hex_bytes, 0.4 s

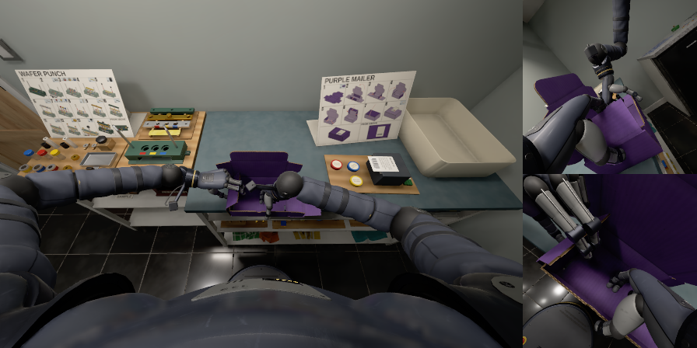R 15 637 260, -16 90 -40, -16 37 91, 63, tips 15 7 124, 24 86 125, 7 85 124, -9 40 66, -21 39 59. L -99 588 298, 54 84 1, -84 54 -2, 63, tips 15 -4 124, 23 -84 125, 6 -78 124, -10 -40 58, -22 -41 53. Base. Head 0 57. Camera 1548, 0 84 55, 100 0 0

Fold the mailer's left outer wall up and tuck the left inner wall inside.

8008008008008008003C28008008008008008007EF7FF80A8008008008008008008007B2797A128027FE2CF8028458068007B880180078F80E8018078217FC80682C800800800800800
